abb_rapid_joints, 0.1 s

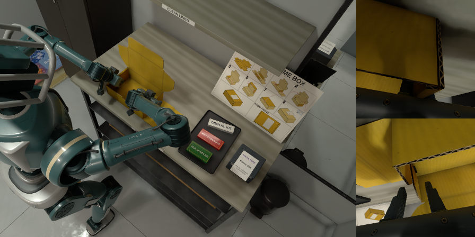R joints 102 34 -124 117 -141 62 -77, 512 -127 64, 66 2 -75, -3 100 1, 37. L joints 73 33 -94 112 -144 80 -91, 497 99 28, 57 3 -82, -6 100 -1, 9. Torso joints 395. Base. Camera -31 -596 1095, 45 27 -85, 64 -76 9
T_ROB_R: MoveAbsJ [101.7,34.1,-123.6,116.8,-140.8,61.9,-77.1], vmax, fine, tool0;
T_ROB_R: g_MoveTo 37.2;
T_ROB_L: MoveAbsJ [73.0,33.3,-93.8,111.8,-143.5,80.4,-91.5], vmax, fine, tool0;
T_ROB_L: g_MoveTo 9.1;
Set_torso [395.4];
Set_base [0.0,0.0,0.0];

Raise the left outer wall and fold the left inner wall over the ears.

T_ROB_R: MoveAbsJ [105.3,39.3,-120.8,116.6,-127.3,58.9,-80.6], vmax, fine, tool0;
T_ROB_R: g_MoveTo 49.7;
T_ROB_L: MoveAbsJ [72.9,33.3,-93.8,111.9,-143.7,80.4,-91.4], vmax, fine, tool0;
T_ROB_L: g_MoveTo 0.2;
